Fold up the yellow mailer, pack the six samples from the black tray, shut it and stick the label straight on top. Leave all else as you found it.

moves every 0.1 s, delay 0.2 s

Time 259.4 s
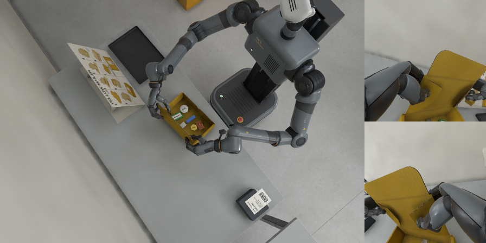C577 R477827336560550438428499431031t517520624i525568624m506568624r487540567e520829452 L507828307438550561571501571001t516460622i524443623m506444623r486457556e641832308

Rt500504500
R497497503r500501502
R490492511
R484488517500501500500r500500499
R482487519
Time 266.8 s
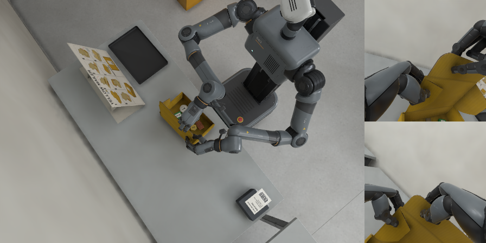C577 R504803314465588468443452433000t517540623i524555624m506554625r487542556e507802429 L508828308439550562571501570001t516462622i524445623m506445623r486457556e641832309

R507507506488500512500
R507508506488500513500
R506509505488500513500 Lt501482493i500507497m500509495
R505510504488499513500
R505511504488499513500t503519492i499487495m500488493r500501500e504512511
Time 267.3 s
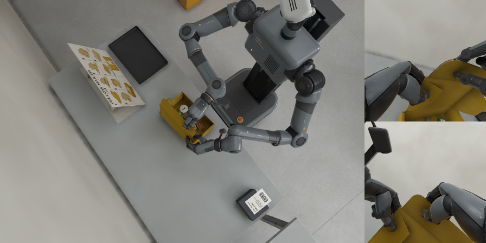C577 R507804317446567450458426447000t517541623i524556624m506554625r486542556e509810436 L508828308439550562571501570001t516463622i524446623m506445623r486457556e641833308

R505512504488500513500e504510509
R504512503488500512500e504510507
R503513502488499512500
R503514502488499513500
R502515502488500514500
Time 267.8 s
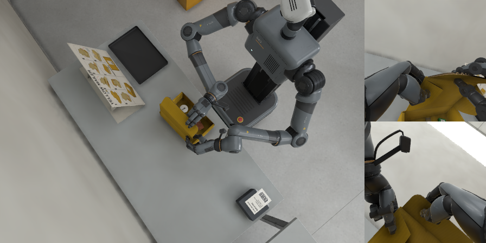C577 R509807319433539437478408466000t517541622i524556625m506554625r486543556e511815441 L508828308439550562571501570001t516463622i524446623m506445623r486457556e641833308

R502517501488500513500
R502518501489500512500e504505494
R501521500492499509500e503503494
R500523499496499505500
R499521499 Lt501486495i500506498m500508496
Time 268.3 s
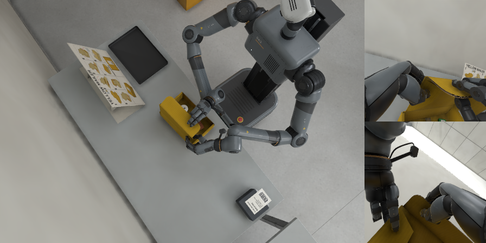C577 R511812320428508432501401487000t517541622i524556625m506554624r486543556e513819439 L507828308439550561571501570001t516462622i524445623m506445623r486457556e641833308

Lt501484494i500507497m500509495
Lt501483494i500508497
Lt501484495i500508497
Lt501488496i500506498m500508496
Rt501510496i499494497m500494497 Lt501484494i500508497m500510495
Rt500501500i500499500m500499500 Lt501481493i500509496m500511495
Rt500499500i500501500m500501500
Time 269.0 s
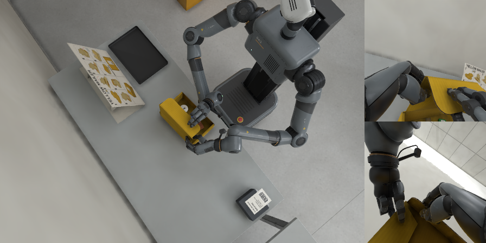C577 R511816320428506431503401489000t517540623i524556624m506554624r486543556e514820439 L507828308439550561571501570001t516462622i524445624m506444623r486457556e641833308

Rt500499500i500501500m500502500 Li500510496
Rt500498499i500501499m500501499 Lm500512494
Rt500497500i500501500m500501500
Rt500491500i501507499m500508499r500498504
Rt500486501i501513499m500515499r500497506
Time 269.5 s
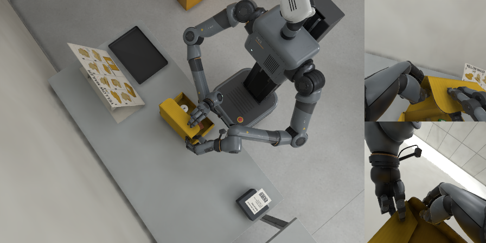C577 R511816320428506431503401488006t517537623i525561625m506558625r486543556e514820439 L507827308439550561571501570001t516461622i524444624m506444624r486457556e641833308

Rt500482500i502519498m500521498r500498507
Rt500481500i502522498m500524498r500499506
Rt500487500i502517498m500518499r500500502
Ri501510499m500503501r500500503
Rm500495502r500500502
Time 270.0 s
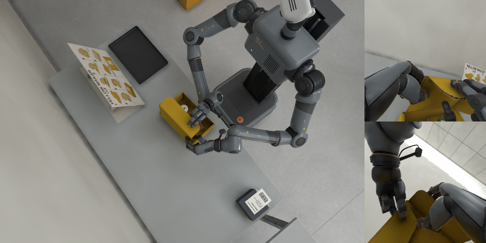C577 R511817320428507431502401488058t517514623i527589623m506588623r487540565e514820439 L507827307439550561571501570001t516462623i524444624m506444624r486457556e641833308

Ri500499501m500493502
Ri500496501
Ri499494502m500497500
Ri499494501
Ri499493501m500498499
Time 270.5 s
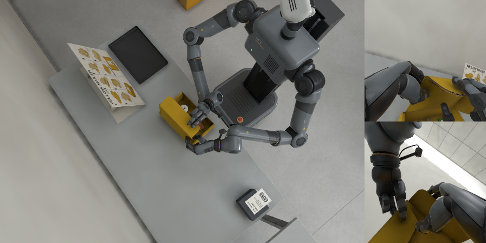C577 R511817320428507431502401488059t517511623i528590624m506583625r487540567e514820439 L507827308439550561571501570001t516462623i524444624m506444624r486457556e641832308

R502497502i499494501m500498500
R506490506i499494501
R512484511m500499500
R516482514m500501500
R515478513501500498500
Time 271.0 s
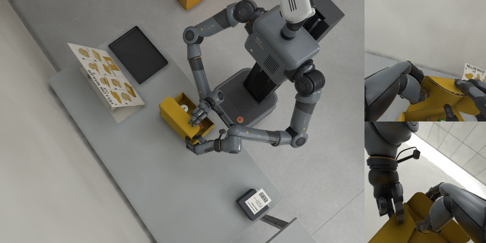C577 R514813323428507431502401487054t517511623i527582625m506581625r487540567e513820441 L507827307439549561571501570001t516462623i524444624m506444624r486457556e641832308

R510470509505500495500e495493507
R505463503509501491500i500501500e493489503
R501457498511501488500e493488496
R495461492511500488500
R486470485511500489500
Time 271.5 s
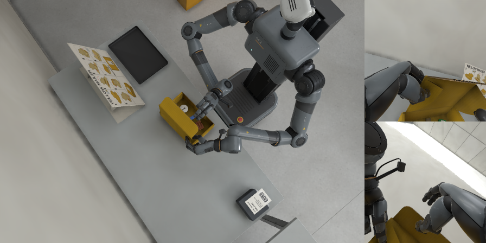C577 R518797326429525434489404476054t517512624i527582625m506582625r487540567e511816443 L507827307439550561571501570001t516462623i524444624m506444624r486457556e641832308

R477480478510500489500
R471486473509500489500e495483481
R475492477507500492500
R487497489
hold
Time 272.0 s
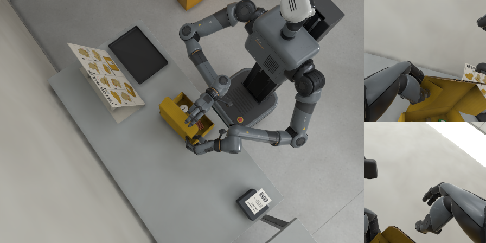C577 R507787316437550440472414458054t517512624i527582625m506582625r487540567e508808435 L507828307439549561571501570001t516462623i524444624m506444624r486457556e640833308

hold
hold
R501509501499500501500
R502517502498501502500
R502517501
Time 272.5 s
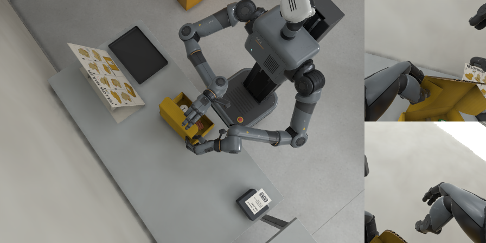C577 R507788315437549440472413459054t517512624i527582625m506582625r487540567e508809435 L507827307439549561571501570001t516462623i524444624m506444624r486457556e641833308

R501515501
R504516503e501505506
R507521506e502506507
R506522506501500499500
R503520503503500497500t501499500
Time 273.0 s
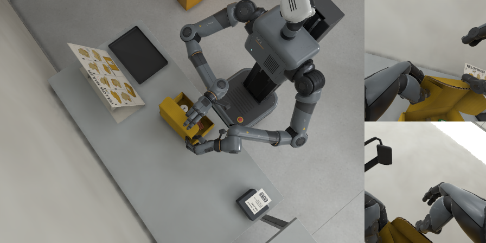C577 R509798317436548440472413460053t516512623i527582625m506582625r487540567e510813438 L507827307439550561571501570001t516461623i524444624m506444624r486457556e641832308

R499515499507500492500t501498500
R495510496511500488500
R494508495512500487500t501496501
R494509495512500487500t501495501e497492491
R494509495512500487500t500494500
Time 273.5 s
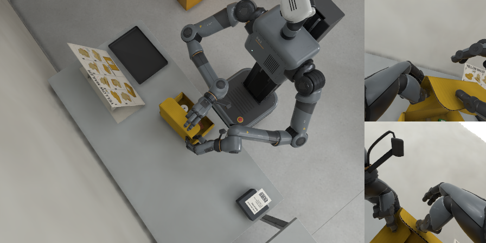C577 R509805317445565448460424448051t517514623i527582625m506582625r487540567e511814437 L507827308439550561571501570001t516462623i524444624m506444624r486457556e641832308

R494508495512500487500t500493500
R495508495512500487500t500493500
R495508495513500487500t500492500
R494508495513501487500t500492500
R495507495512501487500
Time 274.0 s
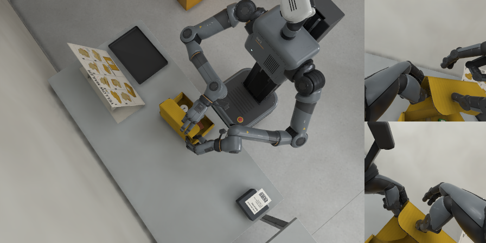C577 R507810315464587466444451433053t517513624i527582625m506582625r487540567e510810431 L508827308439550561571501570001t516462623i524445624m506445624r486457556e641833308

R495508496512500487500
R495508496512500487500
R494507496511501487500t500498500e501488486
R495507496511500487500t500499500
R495507496512500488500t500501500
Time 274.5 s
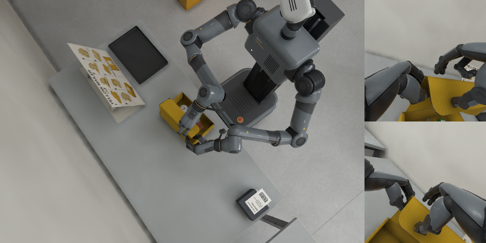C577 R506814314487598488435482426058t517507624i527582625m506582625r487540567e510804422 L507827308439550561571501570001t516462623i524445624m506445624r486457556e641833308

R495508496511500489500
R496505497506500493500t499502500
Rt499504500
R499501500500500500500t500505500
Rt500505500
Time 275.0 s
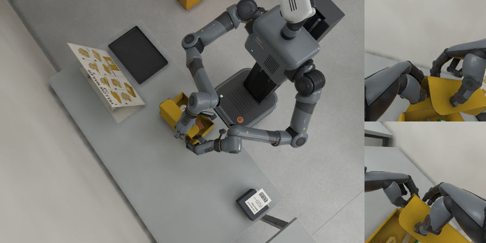C577 R505817313504600503435505424059t517507624i527582625m506582625r487540567e512800416 L507827307439549561571501570001t516462623i524445624m506444624r486457556e641832308

Rt500504500i500498500m500497500
R501502502499500501500t500506500i500495500m500495500 L498501502499501501500
R503503504498500502500m500495500 L496502505498501502500
R504503505497500503500t500506500i500495500m500496500 L495502507498501502500
R505504506497500503500t501505500 L495502509498501502500
R509506510494500506500t501505500 L501502510495501504500
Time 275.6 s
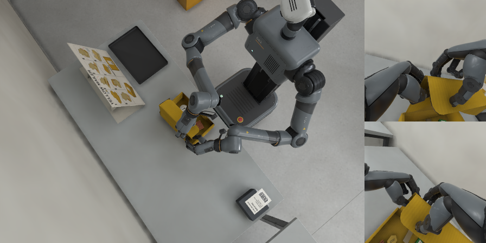C577 R506817314502600502435503424050t516511623i526577625m506577625r487540567e511802418 L507828308438549561572504570001t516462623i524445624m506445624r486457556e640833309

R514507513490500510500t501505500 L508503512493501507500
R518509516489500512500t501501500i500498499 L511505514492500508500
R518510516488500513500t502509500i499493499m500496499r500500499 L511506514492500508500
R517512515488500512500t502518498i499488498m500491498r500500497e500517526 L510507513492500508500t503481493i500509497
R516513515489500512500t503524496i499485498m500489497e500515525 L509508513492500509500
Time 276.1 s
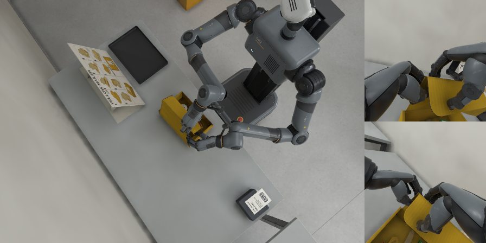C577 R512820320487598488436482426046t516514623i526577625m506575625r487540567e511810429 L510828313433549556571519568001t515462623i524445623m506444624r486457556e646838315

R516515515489500512500t502518496i499487497m500491497r500500497e503515523 L509509513492500508500
R517516514488499512500t501508498i499488498m500492498r500500497 L508509512492500508500
R516517514488499512500t499500500i499492499m500495499r500500497 L508510511492500509500t503479492i500506497
R516518513489499511500t499497501i500493499m500497500r500500497 L508511510492500509500
R515519512492499509500t499495501i500495499m500498500r500500497 L507511509492500508500
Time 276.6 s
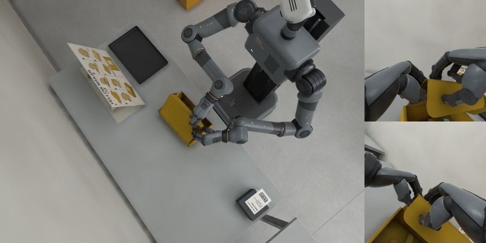C577 R519826327465588468442453433027t517528622i526572625m506570624r487540562e512818441 L516832319426546549567539563001t515463623i524447623m506444624r486457556e655843324

R513520511494499506500t499495501m500499500r500501498 L506511509492500508500
R511521509495499504500t499495501i500496500r500502499e504508512 L506512508492500509500t505478491
R509522507496499504500m500499500r500501501 L506512508492500509500
R508524506497499504500t500497500r500500503 L505512508492500509500t506477491i500504499
R507525506497499504500r500499503 L505512507493500509500
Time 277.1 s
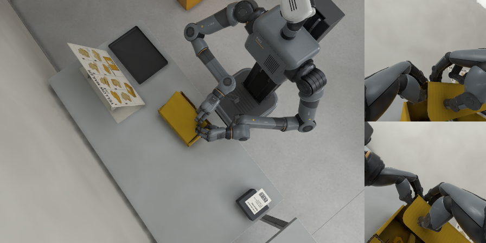C577 R525834332454578457450437440034t516522623i526573625m506571624r487542559e515824447 L521839324419541543559558556001t514464623i524448622m506444624r486457556e661846332

R506524505496499504500i500497499r500499503 L505513507493500509500
R504523504497499503500 L504512506493500508500
R502516502498499502500r500500502 L501506504496500505500
Rm500500499r500500502 Lt508476491i500502499m500514493
Rt500501500 L499497501
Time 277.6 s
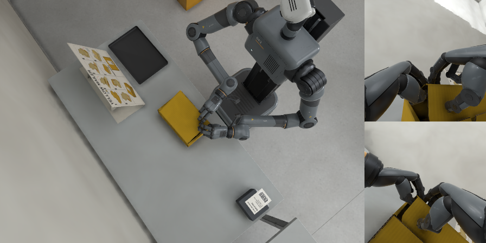C577 R527844335448571452455430444038t516518623i526573625m506571625r487540563e518828451 L524846327414534537549573547002t513464623i524449623m506443624r486457556e663847336

hold
Rm500499500r500500501 Lt506481493i500501499m500511494
R500504499 Lt502494498i500501499m500504498
Lt500501500i500499500m500499500
Lt500501500
Lt501500500i500497501m500497501
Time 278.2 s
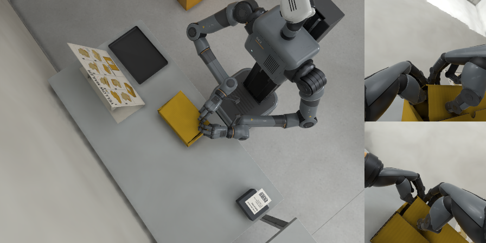C577 R527845335448571452456430445038t516517623i526573625m506571624r487540565e519828451 L523846327414534537549574547004t512467624i524449622m506443624r486457556e663847336

Lt502500499i500497500m500497500
Lt503502499i501493501m500494500r500501502
Lt505501499i501492501r500501505
Lt506500500i501493502r500502506
Lt507498500i500495501r500502506
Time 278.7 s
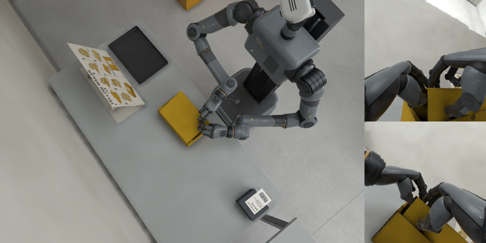C577 R527845335448571452456430444038t516517623i526572625m506571624r487540565e519828451 L523845327413533538549574547018t512473623i525441623m506437624r487458558e663847336

Lt506496500r500501505
Lr500500504
Lt504495499
Lt504494499
hold
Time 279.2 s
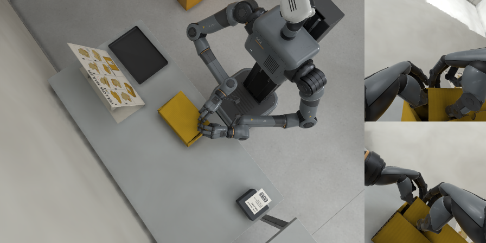C577 R527845335448571452455430444039t516517623i526572625m506571624r487540565e519828451 L523846327414533538549574547020t517473624i525436624m506436625r487460566e663847336

Lt504494499
L501498500t504493499
L508495495499501501500
L517491490499503502500t503493499
L522490487499504501500
R500503500 L521489486498504501500t502491498
R498503504501501499500e498497503 L515489486492501497500t502490498
R495501508 L510491488487499493500t500494499
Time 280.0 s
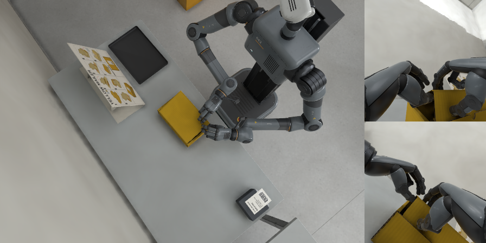C577 R527845335448571452456430445039t516518623i526573625m506572624r487540565e519828451 L531843323415533540549575543021t518473624i525436624m506436625r487460566e671840327

R494500511501502499500 L508493489484498491500t498502500
R494501511501502499500t500501500 L508493489483498491500t497505501
R496501510501502499500 L508492488484498491500t498505501
R496502509501502499500i500503500m500505501r500500501 L508491488484498492500
R496503509501501499500i500504500 L507491489483498492500
